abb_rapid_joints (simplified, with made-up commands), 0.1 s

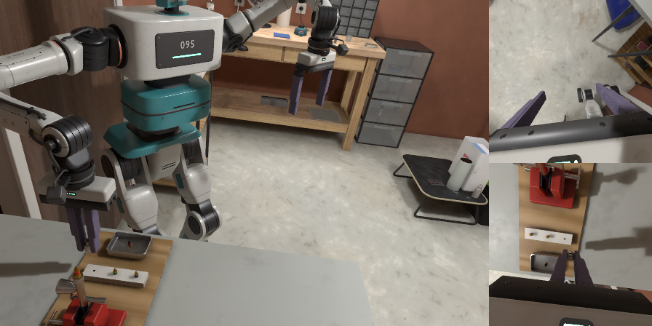R joints 72 78 -76 102 85 -87 -108, 414 -437 64, 0 0 -100, -74 -67 0, 17. L joints -33 133 41 110 123 -78 43, 410 272 228, 0 0 -100, 0 -100 0, 128. Torso joints 336. Camera 990 -607 629, -58 62 -52, 68 72 10
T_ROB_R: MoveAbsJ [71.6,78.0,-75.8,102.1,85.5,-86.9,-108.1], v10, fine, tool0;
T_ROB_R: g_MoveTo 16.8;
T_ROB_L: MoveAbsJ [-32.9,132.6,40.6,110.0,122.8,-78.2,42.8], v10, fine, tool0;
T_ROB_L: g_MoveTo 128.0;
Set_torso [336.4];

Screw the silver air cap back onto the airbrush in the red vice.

T_ROB_R: MoveAbsJ [79.1,74.7,-76.4,95.8,87.5,-93.3,-111.2], v300, fine, tool0;
T_ROB_R: g_MoveTo 0.1;
T_ROB_L: MoveAbsJ [-32.9,132.6,40.6,109.9,122.9,-78.3,42.8], v10, fine, tool0;
